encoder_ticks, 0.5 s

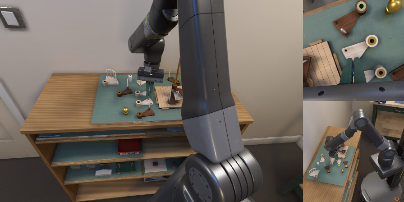R joints 21 43 87 7 61 27, 472 -202 910, -14 17 -98, 79 61 0, 3. Torso joints 474. Base. Camera 75 242 1409, 48 -57 -67, -72 -69 7
2288,2536,3034,2128,2747,2357,3,474,0,0,2048

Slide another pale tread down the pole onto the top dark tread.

2297,2422,2959,2124,2929,2405,0,474,0,0,2048
